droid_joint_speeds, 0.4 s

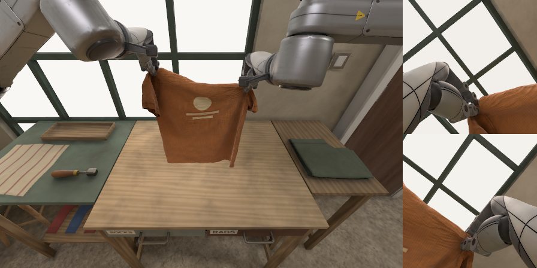R joints 104 70 -77 121 -130 71 -98, 633 -133 1259, 50 3 -86, 86 7 51, 0, tips 17 42 136, 20 58 136, 8 57 137, -11 51 132. L joints 76 57 -29 117 -133 93 -126, 633 140 1311, 50 -4 -87, -86 8 -50, 0, tips 17 -43 135, 26 -55 136, 6 -54 136, -11 -51 131. Torso joints 763. Base. Head 0 39. Camera 141 2 1473, 78 0 -63, 0 -100 0

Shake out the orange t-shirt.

[0.10, -0.02, -0.21, 0.02, -0.06, -0.08, 0.14, 1.00, 0.000, 0.000, 0.000, 0.000, 0.000, 0.000, 0.000, 0.000, 0.000, 0.000, 0.000, 0.000, -0.06, 0.02, -0.03, 0.03, -0.03, -0.06, 0.03, 1.00, 0.000, 0.000, 0.000, 0.000, 0.000, 0.000, 0.000, 0.000, 0.000, 0.000, 0.000, 0.000, -0.005, 0.000, 0.000, 0.000, 0.00, 0.00]
